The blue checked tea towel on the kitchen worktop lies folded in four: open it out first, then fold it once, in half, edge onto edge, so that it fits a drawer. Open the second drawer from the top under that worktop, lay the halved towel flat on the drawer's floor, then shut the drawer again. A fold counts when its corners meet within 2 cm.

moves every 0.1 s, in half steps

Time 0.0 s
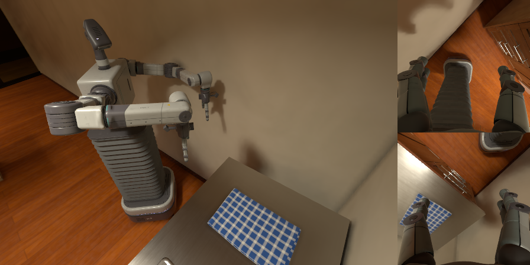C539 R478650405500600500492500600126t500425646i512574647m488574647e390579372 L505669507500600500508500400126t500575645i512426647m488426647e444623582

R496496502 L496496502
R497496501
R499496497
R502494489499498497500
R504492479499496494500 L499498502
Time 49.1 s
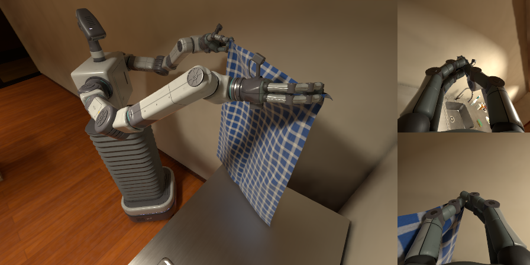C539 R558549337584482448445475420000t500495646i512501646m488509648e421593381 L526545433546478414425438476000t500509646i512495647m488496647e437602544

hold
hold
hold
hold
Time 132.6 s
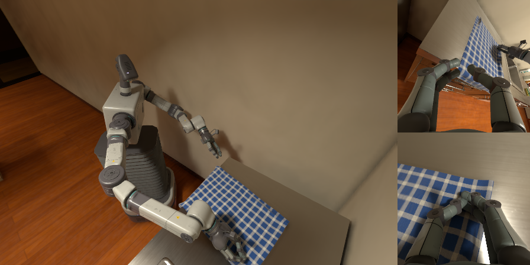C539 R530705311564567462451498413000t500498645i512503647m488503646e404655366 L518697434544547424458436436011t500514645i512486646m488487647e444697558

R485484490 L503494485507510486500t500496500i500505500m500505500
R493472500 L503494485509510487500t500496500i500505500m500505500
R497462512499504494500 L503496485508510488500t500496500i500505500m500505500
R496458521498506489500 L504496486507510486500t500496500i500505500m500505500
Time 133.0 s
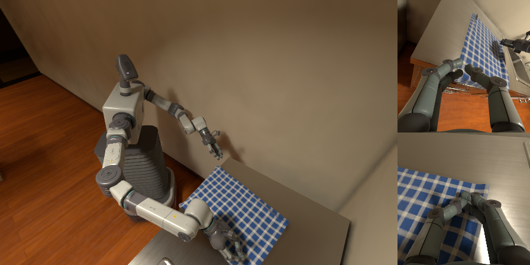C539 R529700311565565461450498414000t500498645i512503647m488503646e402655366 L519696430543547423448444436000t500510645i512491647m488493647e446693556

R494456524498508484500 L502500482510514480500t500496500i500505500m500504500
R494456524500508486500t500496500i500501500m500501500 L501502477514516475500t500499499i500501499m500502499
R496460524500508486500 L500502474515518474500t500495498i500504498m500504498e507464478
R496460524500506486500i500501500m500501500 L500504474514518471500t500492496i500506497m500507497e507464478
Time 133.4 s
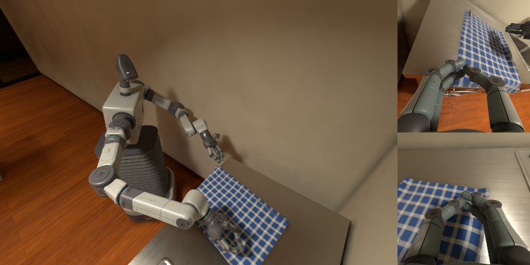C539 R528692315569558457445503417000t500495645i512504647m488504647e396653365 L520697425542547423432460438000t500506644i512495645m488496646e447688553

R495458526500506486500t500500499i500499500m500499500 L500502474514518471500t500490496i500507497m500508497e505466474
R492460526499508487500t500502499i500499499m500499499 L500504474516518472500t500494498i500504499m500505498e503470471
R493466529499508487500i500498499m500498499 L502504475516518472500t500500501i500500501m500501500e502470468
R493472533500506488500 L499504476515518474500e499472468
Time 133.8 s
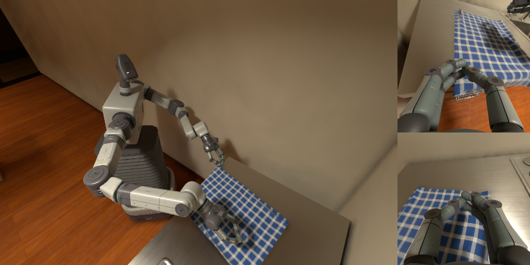C539 R527685321572551453441508419000t500495645i512504646m488503646e392653364 L520699419542547422418482445000t500505645i512496646m488497646e448682549

R493474533500506488500t500503499 L499508483509512482500t500499500i500501500e498482475
R491474535499506490500 L498512492t500498499e493494481
R493476536498506489500 L498514499e493502486
R491474535498506489500t500502500 L498514499e493502486
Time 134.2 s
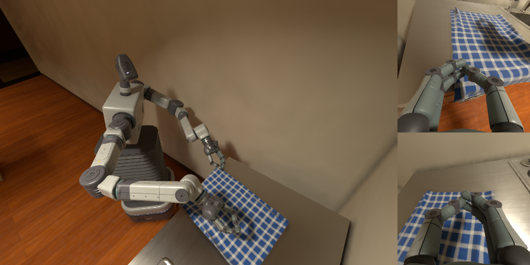C539 R526681327574545449439513422000t500496645i512504646m488504646e388652364 L521702417541547422416488448000t500505645i512496646m488497646e448680546

R491476535498508489500 L497516498t500498499e492502483
R493478533499506490500t500501500e498508499 L498514499e491502485
R495484523500504493500i500499500m500499500 Le494498487
Rt500500499m500499500 L497500501
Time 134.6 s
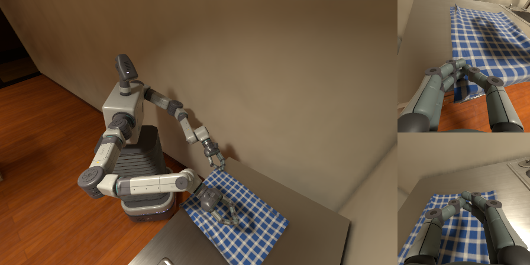C539 R525677332574540446437516424000t500496645i512504647m488504647e386653364 L521705416541547422416488448000t500505645i512496646m488497646e447681545

Ri500499500m500499500 Lt500496499i500503499m500504499
Rt500501500 L496498502t500493496i500506497m500507497
Ri500499499m500499499 Lt500491495i500507496m500508496
Li500507497m500508496
Rm500499500
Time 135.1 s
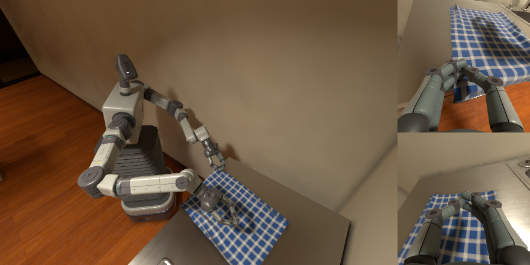C539 R525677332574540446437516424000t500496646i512504646m488504646e386653364 L521705416541547422416488448000t500504644i512497645m488498646e447681545

R496496502m500499500 L497496505
hold
Ri500499500
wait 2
Rt500500499
Rm500499500
hold
Rt500502499m500499499
Ri500499499
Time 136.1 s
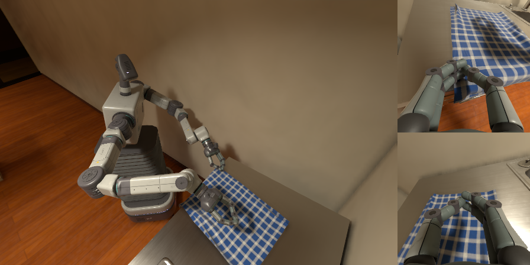C539 R525678332574540446437516424000t500495645i512504646m488504646e386653364 L521705416541547422416488448000t500504644i512497646m488498646e447681545

Rm500499499
Ri500498499
Rm500498499
Rt500502499
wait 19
L496498502
L495500504
L489500510
L485498516
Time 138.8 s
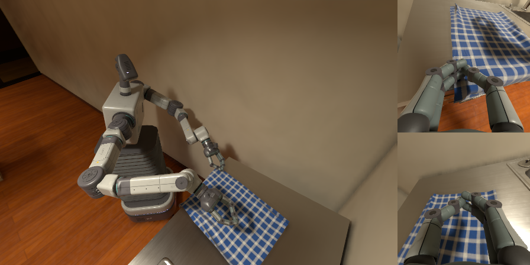C539 R525678332574540446437516424000t500495645i512504646m488503646e386653364 L520705417541547422416488448000t500504644i512497646m488498646e447682546

L481498521
L482498520
L487498513
hold
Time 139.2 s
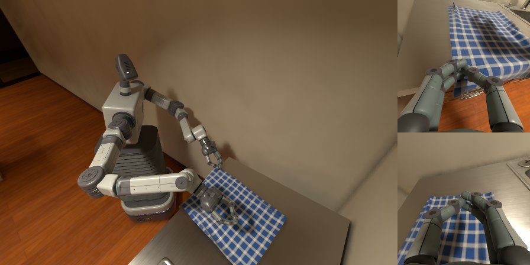C539 R525677332574540446437516424000t500495645i512504646m488503646e386653364 L518705420542547422416488448000t500504644i512497646m488498646e448685550

hold
Lt500492496
hold
hold
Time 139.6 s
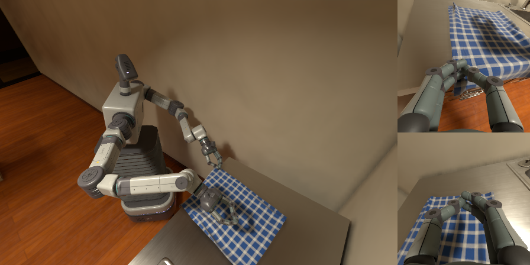C539 R525678332574540446437516424000t500495645i512504646m488503646e386653364 L517705420541547422416488448000t500504644i512497646m488498646e448685551

hold
hold
hold
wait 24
R496492502 L496494502
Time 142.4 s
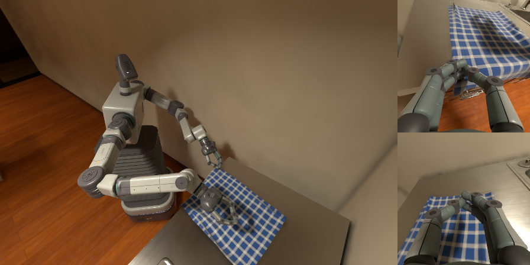C539 R525678332574540446437516424000t500495645i512504646m488503646e386653364 L517705420541547422416488448000t500504644i512497646m488498646e448685551

R494478501e504474501 L496480502e497478493
R494460501e503448499 L496462502499500497500e489454491
R494442501e504432501 L494440501e483432486
R493436503499500497500e507434500 L492438502e479430484
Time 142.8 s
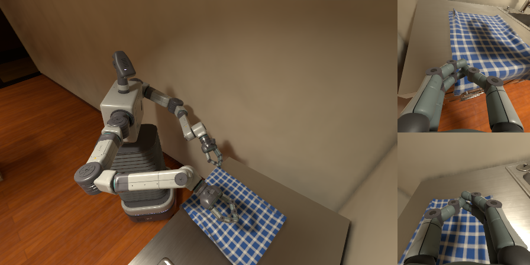C539 R525670332574540446437516424000t500495645i512504646m488503646e385645364 L518698420542547422415489448000t500504644i512497646m488498646e446678550

R498442503e509442501 L496442502e482432484
R502454504e512452500 L499454502m500506497e482438484
R503458502e512458500 L501460503t500496499i500503499m500503499e482440484
R501464503499500502500e509460501 L498466503t500499500i500499500m500500499e480444482
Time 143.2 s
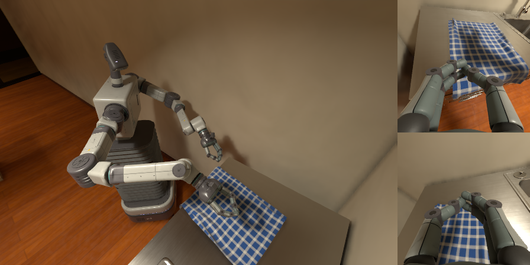C539 R525660332575540447437517424000t500495645i512504646m488503646e386633364 L517688420542547422415489448000t500504644i512497646m488498646e443665549

R499476504e511464502 L498476503501500503500t500499500i500499500m500500499e482450481
R498490503 L498490503t500500499m500500499e487470484
Lt500499500i500501500m500501500e495492490
Lt500499500
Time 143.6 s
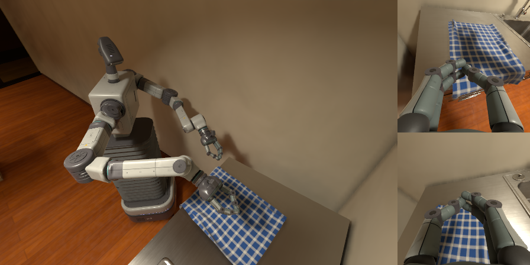C539 R525658332574540446437516424000t500495645i512504646m488503646e387628364 L517686420541547422416488448000t500505644i512496646m488496646e441659547

Li500502500
R498492503500500500500 Lt500499499i500502499
hold
Lm500502499
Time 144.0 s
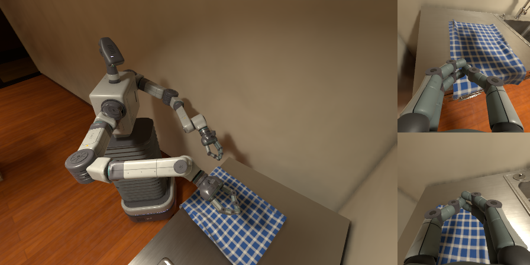C539 R525658332574540446437516424000t500495645i512504646m488503646e387628364 L518686420541547422416488448000t500505645i512496646m488496646e441659547

Lt500498499
R497496501 Lm500502499
hold
hold
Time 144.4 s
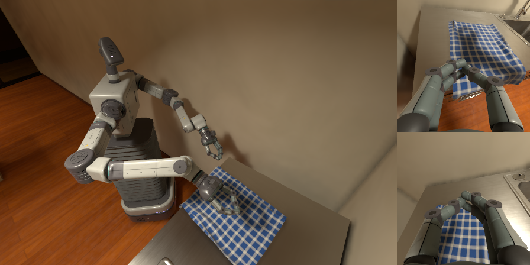C539 R525658332574540446437516424000t500495645i512504646m488503646e387628364 L518686420541547422416488448000t500505644i512496646m488497646e441659547

hold
L496496502
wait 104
R493498507503498499500 L495496504499500497500
R470506524513494494500t500499500i500501500m500501500 L492498509504504491500t500503501i500496501m500497501
R447516542524488489500t500490501i500510501m500510501 L488500514507510483500t500520503i500482503m500482503
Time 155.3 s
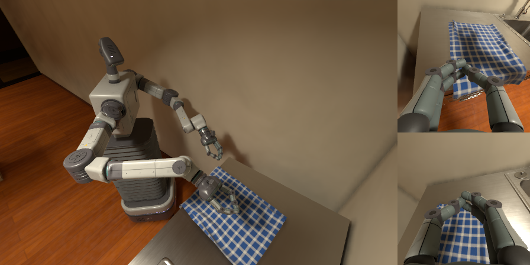C539 R523659334576541449438519424000t500495645i512504646m488504646e384626364 L517686420542547422415490448000t500505645i512496646m488496646e441660548

R430520552531484485500t500482501i500518501m500518501 L486500515507514478500t500534502i500468502m500469502
R428522556534484484500t500480500i500520500m500520500 L486502517507514478500t500535500i500465500m500467500
R429526554534484484500t500486500 L487502516507514478500t500524498i500474498m500477498
R433526554534482484500 L490502515507512478500m500484498
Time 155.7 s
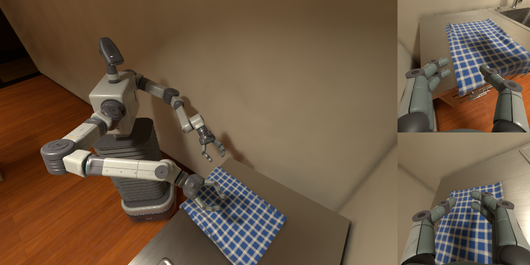C539 R510665345585542467450543425030t500475645i512523647m488523647e368615366 L515687423541545421410507457062t500542646i512461648m488464648e442661553

R434526553533482486500 L488502514509512479500e508492517
R433528554533482486500 L487502516509514479500e508490520
R432528556534482484500 L487502516508514477500e507490519
R431530558534484484500 L487504516507514478500e505496518
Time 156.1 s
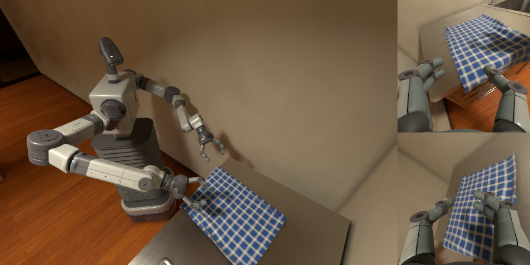C539 R497671356592538488464564432036t500473646i512526647m488526646e358606370 L513688426541543420409523466074t500546645i512455647m488455647e444660558

R432534556533486486500 L487504516508514477500e505496518
R435542555533490490500 L488506518509514475500e505498518
R435548555531500496500e478502505 L486506517510516471500e504496519
R434554557529510503500 L488508518511518469500
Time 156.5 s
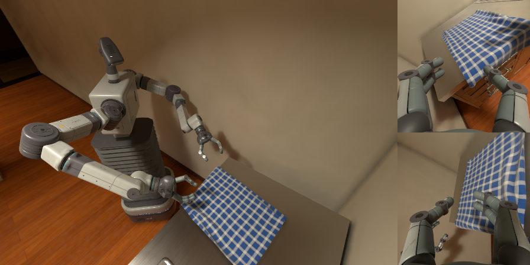C539 R483679367595533501472581448036t500473646i512526647m488526646e353602372 L511690429540541418412541477074t500546645i512455647m488455647e445660563

R436558558529514507500 L486510517512518467500
R437562557529516507500 L487510520510518466500
R437564557529516507500 L487510520510518466500
R437566557531516508500 L490512520510518466500
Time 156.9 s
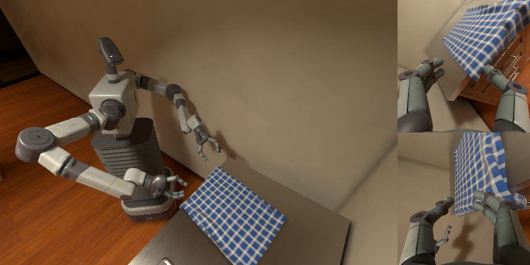C539 R470693378593537497464588469036t500473646i512526647m488526646e346607373 L509692432539538416422562492074t500546645i512455647m488455647e445661568

R441564554529514507500 L489510517512518467500
R444566552529514507500 L489512517512518467500
R454570549527516506500 L489512517510518466500
R468574541523518508500 L489514517510518466500
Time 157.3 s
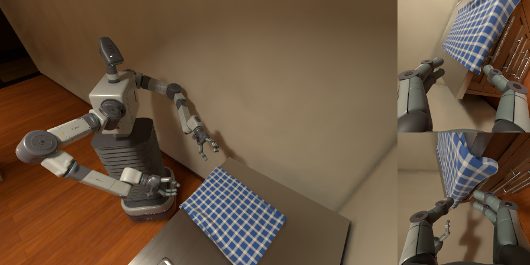C539 R460707388590542496457590492036t500473646i512526647m488526646e349610371 L507695435537536414439579507074t500546645i512455647m488455647e445662572

R483582537516522508500 L489516517511516464500
R495588530509524508500 L489516517511516464500
R505594522505526510500 L490518515510516466500
R514598519504526512500 L493516514509516465500
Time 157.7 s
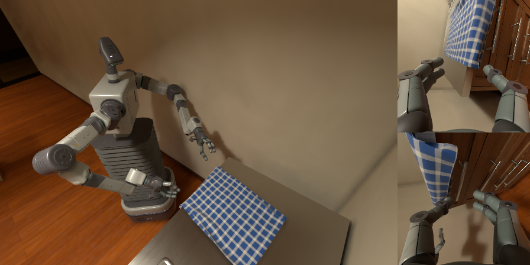C539 R458725394586549486452587508036t500473646i512526647m488526646e364622365 L505699438536534413462591519074t500546645i512455647m488455647e444665575

R521600516504528512500 L493518514509516465500
R526594512503526509500 L492514512509516468500
R529594507507526507500 L493510510508512474500
R533598505511524505500 L495510508504506483500
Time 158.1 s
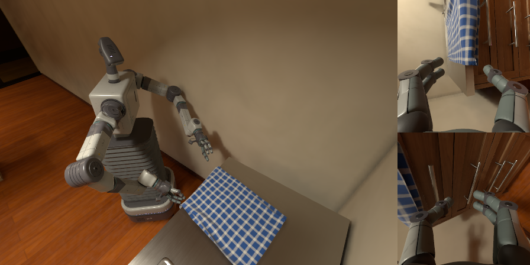C539 R463747396579555472449583520036t500473646i512526647m488526646e385639364 L504703441534531411486595528074t500546645i512455647m488455647e443669577

R539598499515522503500 L497508505
R544594495514520500500 L498504503
R540584493514520500500 L496500502
R532564495512516500500 L496500502
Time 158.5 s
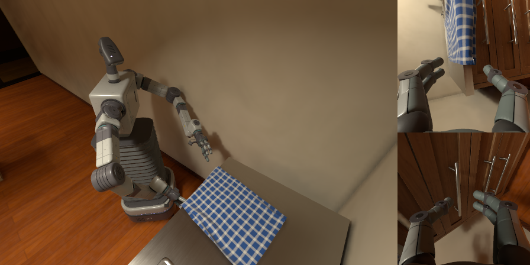C539 R472767395574559467452580536036t500473646i512526647m488526646e399654370 L504705441534531411489595528074t500546645i512455647m488455647e441671577

R517536497
R506510499
hold
R499496502
